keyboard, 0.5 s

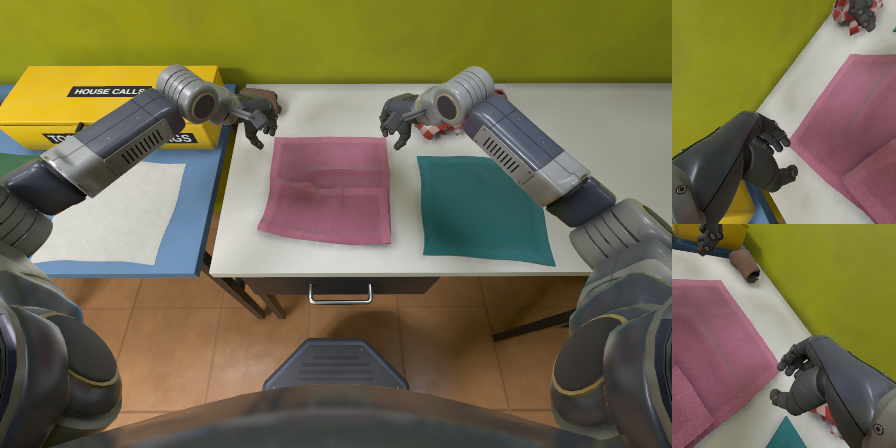R 131 529 503, -2 100 4, -43 -5 90, 28, tips 15 25 125, 21 68 126, 4 69 126, -13 69 121, -28 71 109. L -164 529 505, 2 100 4, -42 4 -91, 28, tips 15 -25 124, 21 -68 125, 4 -69 126, -13 -69 122, -28 -71 109. Base. Head 0 62. Camera 1400, 0 88 47, 100 0 0

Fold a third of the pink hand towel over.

R> a11 f28 w32 k1 e12 L> d11 f28 w32 q12 j1
